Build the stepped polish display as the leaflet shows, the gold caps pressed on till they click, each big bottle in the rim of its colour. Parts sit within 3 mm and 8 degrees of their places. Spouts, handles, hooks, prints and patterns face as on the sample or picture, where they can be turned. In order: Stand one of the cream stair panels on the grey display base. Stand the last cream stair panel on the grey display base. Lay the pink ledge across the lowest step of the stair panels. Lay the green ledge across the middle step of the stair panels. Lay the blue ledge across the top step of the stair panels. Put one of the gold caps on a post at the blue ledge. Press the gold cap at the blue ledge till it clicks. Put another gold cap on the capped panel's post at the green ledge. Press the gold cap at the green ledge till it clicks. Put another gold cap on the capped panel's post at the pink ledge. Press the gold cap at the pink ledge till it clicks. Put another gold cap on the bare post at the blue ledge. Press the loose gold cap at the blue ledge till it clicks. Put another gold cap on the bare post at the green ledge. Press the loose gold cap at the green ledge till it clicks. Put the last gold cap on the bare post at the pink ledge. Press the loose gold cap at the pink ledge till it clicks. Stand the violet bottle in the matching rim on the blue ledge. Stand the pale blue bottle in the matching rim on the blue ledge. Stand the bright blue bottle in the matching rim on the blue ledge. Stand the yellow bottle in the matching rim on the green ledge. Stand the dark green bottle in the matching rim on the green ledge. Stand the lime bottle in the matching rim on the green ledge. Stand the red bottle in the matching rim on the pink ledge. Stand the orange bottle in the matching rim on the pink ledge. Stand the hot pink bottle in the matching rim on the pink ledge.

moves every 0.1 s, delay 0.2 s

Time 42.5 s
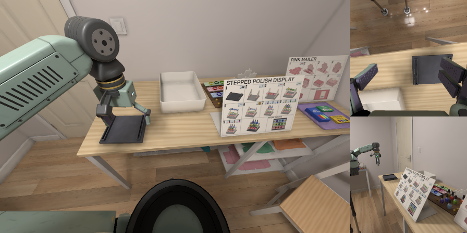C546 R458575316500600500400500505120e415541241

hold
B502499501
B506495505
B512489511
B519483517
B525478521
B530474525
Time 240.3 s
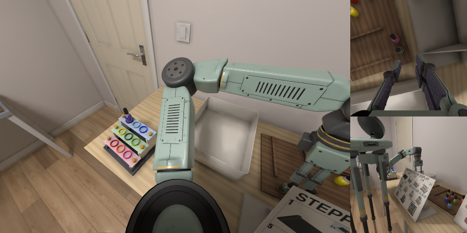C547 R595588274518597481430499428031e507543331

R552505478498494497500e549504489
R553505478498494497500
R553505477498495497500
R551504478499495497500
R552504478499495497500
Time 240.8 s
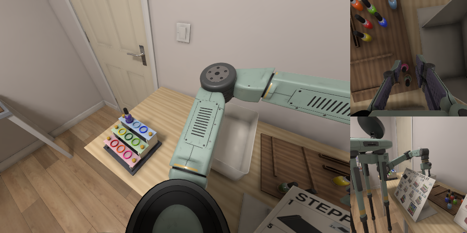C547 R625591260524595480439499421031e534545325

R552504479499495497500
R552505479499495496500
R552505479499495496500
R552506478499496497500
R550509479499497498500
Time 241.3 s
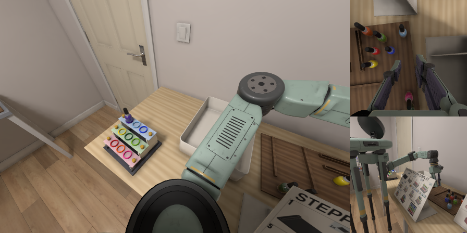C546 R652594248529593480446499416031e556546310

R547513481500497498500
R536519487
R525523491
R513520497
R506514500
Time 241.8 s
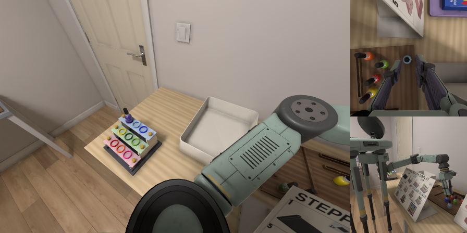C546 R670602240531593481448499414031e571553295

R502507502
R500503501
hold
hold
R500506501
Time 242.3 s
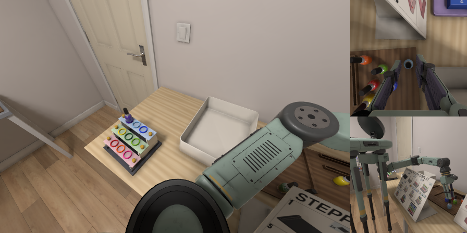C546 R671605240532593481448500414031e572555295

R500513501
R500519500
R500520500
R500517500
R500511500
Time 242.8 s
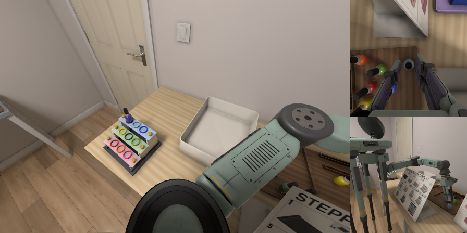C546 R671612240532593481448500414031e572558296

R500504500
hold
R500500500500500500469
hold
hold
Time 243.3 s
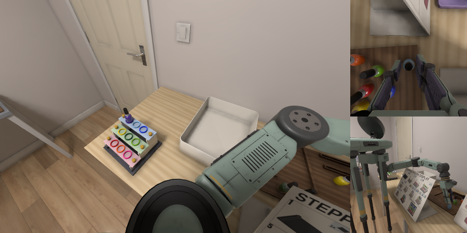C546 R671615240532593481448500414031e572559296

hold
hold
hold
hold
hold
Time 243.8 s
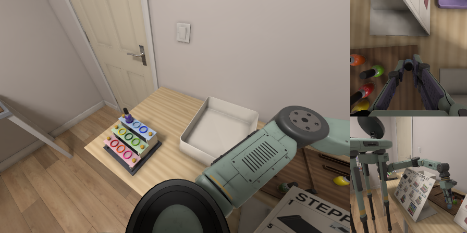C546 R671615240532593481448500414016e572559296

hold
hold
R500492500
R497483501
R488474504
R478469508
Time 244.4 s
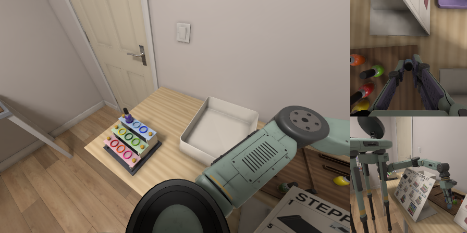C547 R671613240532593481448500414016e572557296

R465471512
R455476515
R449483518
R447489519
R446492519
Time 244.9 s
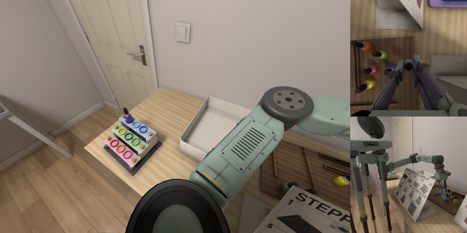C547 R652598247533593481449501414016e557548310

R447494519
R446494520
R445495521
R445494521
R445494521e447504520
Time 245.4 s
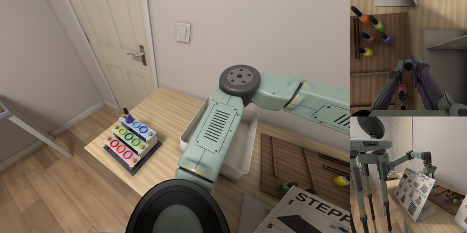C546 R626595256533593481449501414016e532543325

R446494521
R447495521
R447495521
R447494521
R446494522
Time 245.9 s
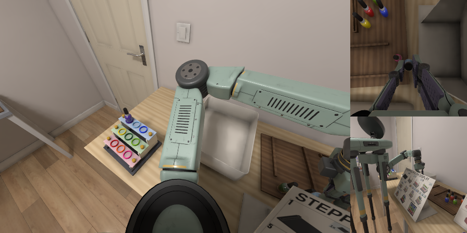C547 R598591267533593481449501414016e503546333

R446494523
R447494522e441525496
R448494523
R447494524
R446494524
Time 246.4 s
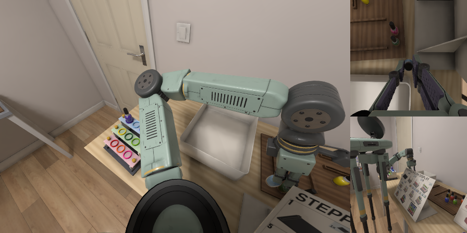C546 R570588279533593481448501414016e471558332

R447494523
R448494523
R448494524
R446493525e454522466
R447493525e450506454
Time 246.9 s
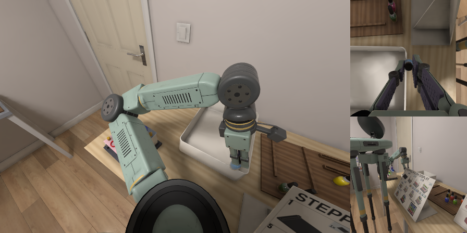C546 R539585292533593481448501414016e443574319

R448494525e449491444
R449494525e455484441
R449493526e464480442
R448493526e472478444
R447494526e479474446
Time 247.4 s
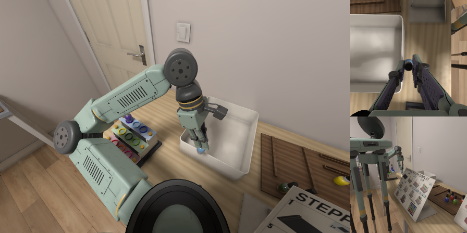C546 R515582304533592480448500414016e419571291

R448494526e486472452
R449494526e492469458
R448494527e498464463
R449494527e503462470
R449493528e504472481
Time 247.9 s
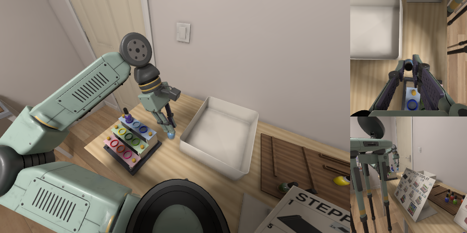C547 R488579318533592480448500415016e412556267

R449494527e503487495
R450498527500500501500e504487500
R453502527e504490504
R463509521e501500506
R474517515e498509506
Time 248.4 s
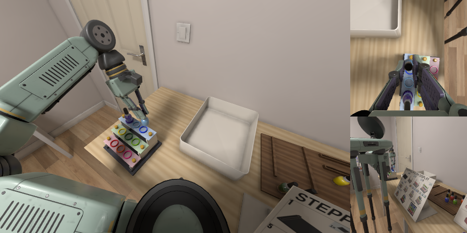C547 R461576332533592480448500414016e414547263

R486518509e499505503
R495514505e500500499
hold
R500502500
hold
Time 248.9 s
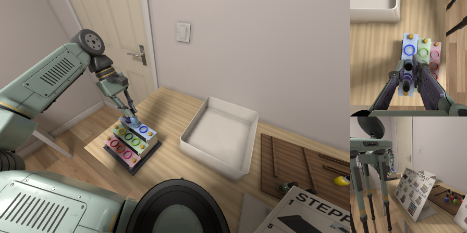C547 R451583337532593480448500415016e413548264

hold
R500502501
R500505501500500499500
R500507501
R500507500
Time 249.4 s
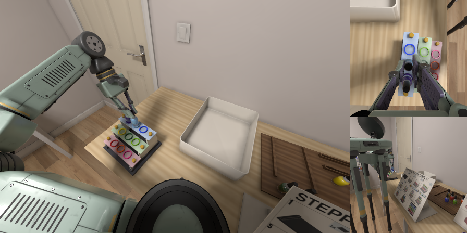C546 R451584338533592480448500414016e413549264

R500506500
R500505500
hold
hold
R500501500500500500511
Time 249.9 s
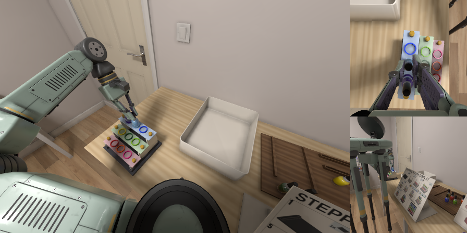C546 R452587338533592480448500414016e413551264

hold
hold
hold
R500498500
R500492500
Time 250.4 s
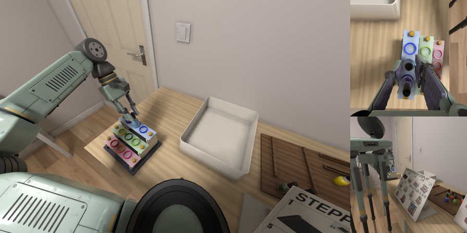C546 R451587338533592480448500414027e412551264

R501484500
R501473500
R502467499e507481503
R511470496
R524479492
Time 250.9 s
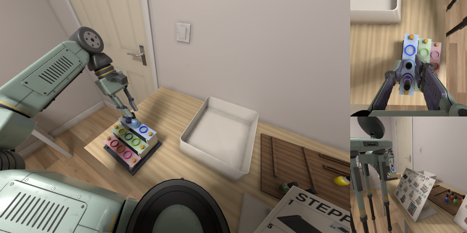C547 R452577337533592480448500414027e414546264

R538491487500500500500
R548499483500500500504e503490493
R552504481501500501500e504489494
R553506480501499501500e503492498
R553506480501499501500e500504508
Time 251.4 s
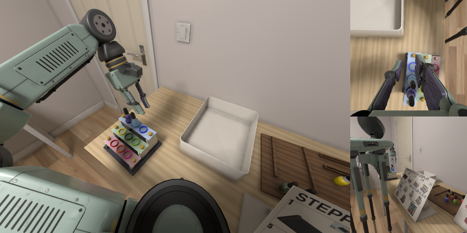C546 R472572330532593481448500414031e417539263

R553507480e501504513
R553507481500499500500e502505519
R554506481501499501500e504505526
R554506481e506509534
R554507481501499501500e511502535
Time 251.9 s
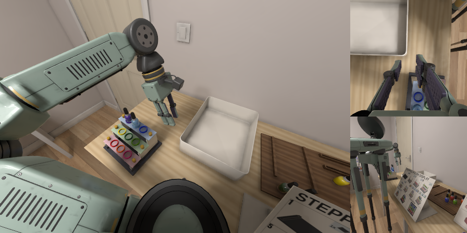C546 R500576320529594483449500414031e418540270

R554507481501499501500e516503541
R553506481501499501500e520507548
R554506481501499501500e527506552
R553506481501499501500e533500550
R553506480501499501500e540501551
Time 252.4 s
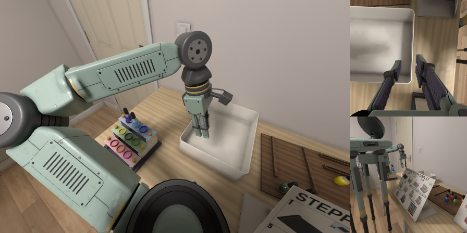C547 R528579310526596485451500413031e428541293

R554506480501499501500e548503553
R554507481501499501500e555502549
R554506481501499501500e563506547
R555506480501500501500e566505541
R555507481501499501500e570505534
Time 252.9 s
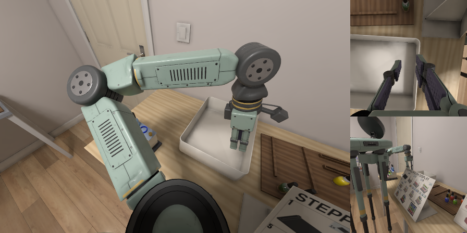C546 R555582299522597488452500412031e454542319

R555506481502499501500e572505527
R554506481502499501500e570504519
R554506481501499501500e571504512
R553506481501499502500e568504506
R555507480e568500498
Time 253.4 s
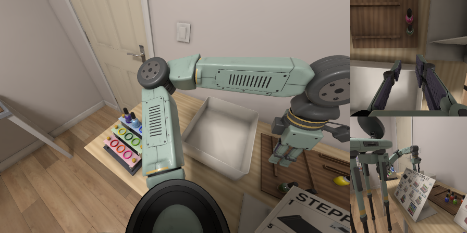C546 R587586288518598490454500411031e492543332

R555507481501499501500e563497492
R554506482502499501500e563508491
R554506481502499501500e562510487
R555507481501499501500
R554506482501499501500
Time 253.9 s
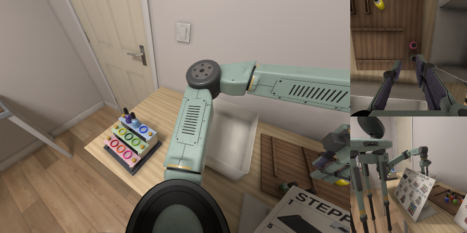C547 R615589277514599492455500411031e526545328

R553506482
R555507481501499500500
R555507481501499501500
R555507481
R553511482502500500500
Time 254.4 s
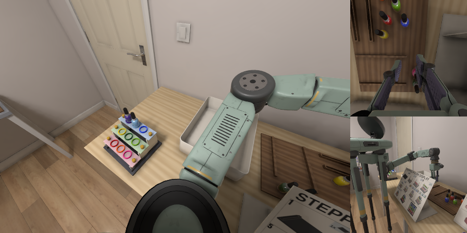C547 R640592268511599493456499410031e553546313

R548515484
R539521488
R527524493
R514521497
R506515500
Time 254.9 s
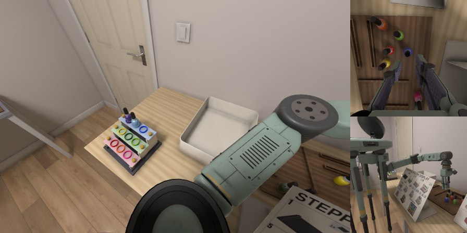C546 R663602260511599495456500410031e571552295

R501508501
hold
hold
hold
R500506501
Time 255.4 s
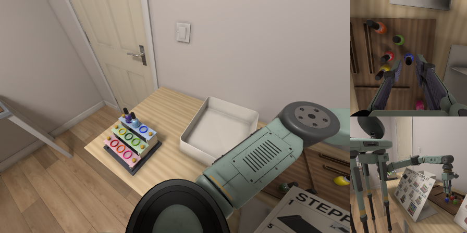C546 R663605260511599495456500410031e572554295

R500512500
R500519500500500501500
R500520500
R500517500
R500510500
R500504500
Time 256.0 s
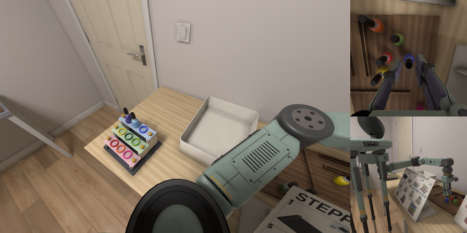C546 R663612260511599495456500410031e572558296

R500501500
R500500500500500500469
hold
hold
hold
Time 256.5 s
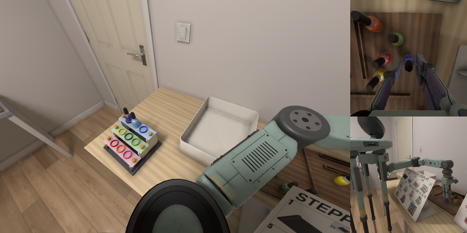C546 R663614260511599495456500410028e573559296

hold
hold
hold
hold
hold
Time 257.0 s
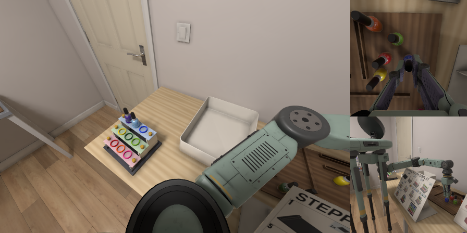C546 R663614260511599495456500410016e573559296

hold
R500492500
R498483501
R489471504
R479464507
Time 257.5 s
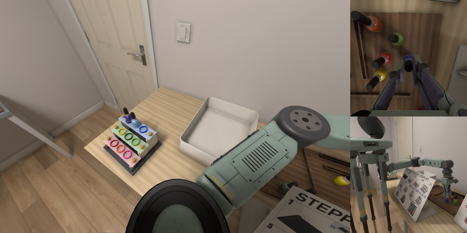C547 R663612260511599495456500410015e572557296

R467464511
R458471514
R452477517
R448483518
R446488519
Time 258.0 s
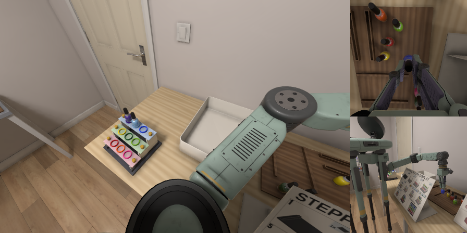C546 R648596265512599495456501410015e558547309

R446491519
R447494519e455500528
R447495518e454501525
R445496519
R446495518
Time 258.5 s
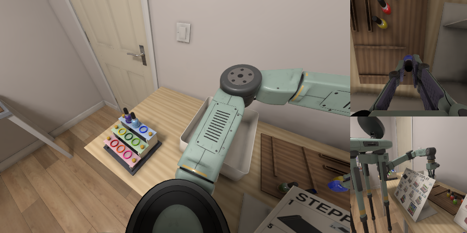C546 R620590275512599495456501410015e533544325

R446495518
R446495519
R447496519
R447496519
R445495519e444513504
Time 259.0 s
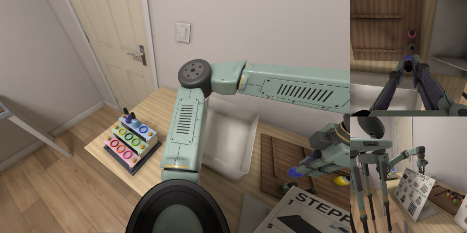C547 R592588285512599495456501410015e505545332

R446495519e445516501
R447496518e445517497
R446495519e439509489
R446495519e436502481
R445495519e433501474
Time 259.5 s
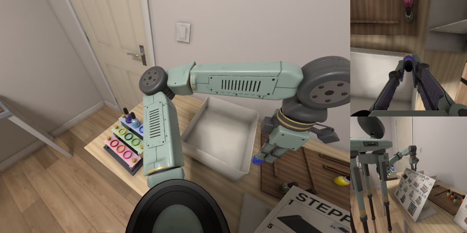C547 R563585294512599495456501410015e474552331

R446495519e436501468
R445495519e437498460
R445495519e440497454
R446495519e444492446
R447495519e453495446
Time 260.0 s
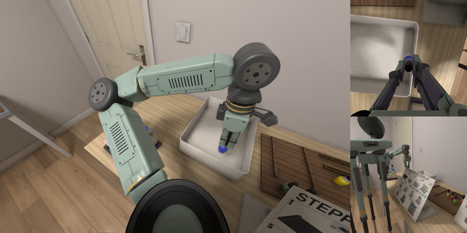C547 R535583304511599495456500410015e440552313

R446494519e459494443
R447494518e467493444
R446495519e473491444
R446495519e479495450
R446495519e485493454
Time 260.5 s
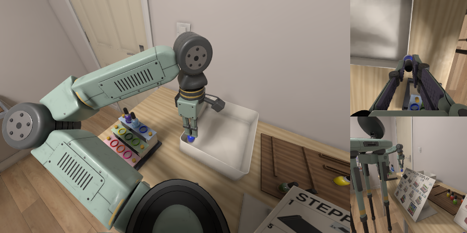C547 R507580314512599495456500410015e419549284

R445495519500500501500e490490457
R447495519e494491465
R448496519e497491470
R449498519e498493476
R457505515e497501485
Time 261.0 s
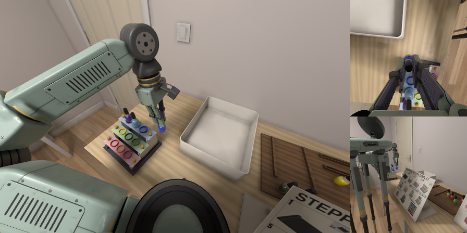C547 R476577325511599494456500410015e414546263

R468511512e496508493
R481514507
R493512503
R499507501
hold
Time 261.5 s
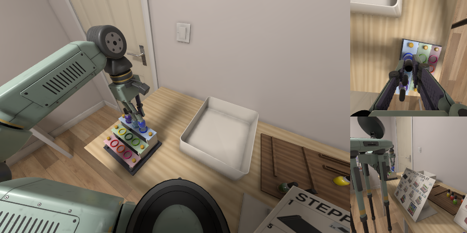C547 R461582330511599494456500410015e412549258

hold
hold
R501502501500500499500e501497498
R500505501e501495496
R500507501e501494494
R500508500e502493495
